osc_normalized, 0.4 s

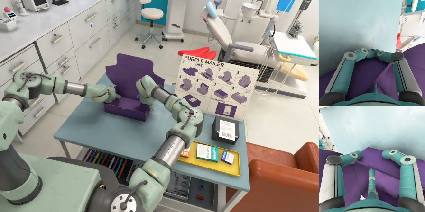R 687 -150 56, 50 0 -87, -72 55 -42, 54, tips 0 -35 146, 31 18 146, -29 17 145. L 717 74 30, 74 2 -67, 61 38 69, 5, tips 0 12 144, 5 2 139, -13 -5 143. Base. Camera -115 -286 809, 72 7 -69, 18 -98 9

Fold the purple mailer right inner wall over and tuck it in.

[0.037, -0.009, -0.039, -0.045, -0.129, -0.021, 0.27, 0.000, 0.000, 0.000, 0.000, 0.000, 0.000, 0.000, 0.000, 0.000, 0.000, 0.000, 0.000, 0.000, 0.000, 0.000, 0.83, 0.000, 0.000, 0.000, 0.000, 0.000, 0.000, 0.000, 0.000, 0.000, 0.000, 0.000, 0.000]
